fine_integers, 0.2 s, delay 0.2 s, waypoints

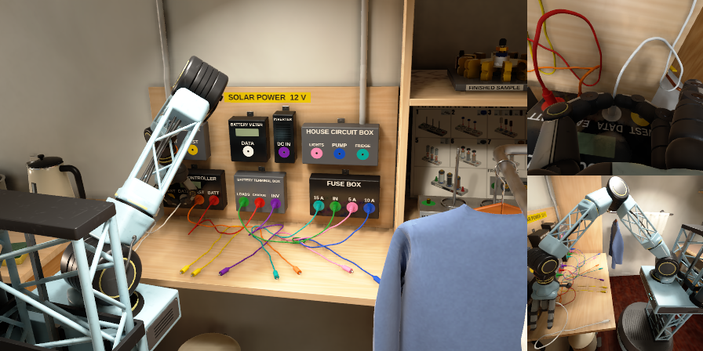R 734 192 100, 21 -3 -98, -18 98 -7, 0, tips 0 -15 159, 30 116 165, 0 8 161, -30 113 166. Base. Camera -755 -720 836, 87 34 -35, 35 -94 -5
73436,19224,9962,-2831,29184,-805,0,0,-1484,15895,3034,11570,16472,0,815,16077,-3034,11300,16561,0,0,0

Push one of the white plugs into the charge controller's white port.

73554,19481,9962,-2837,29155,-792,344,0,-1982,15800,3034,12075,16012,0,1514,15980,-3034,12303,15830,-23,0,-3
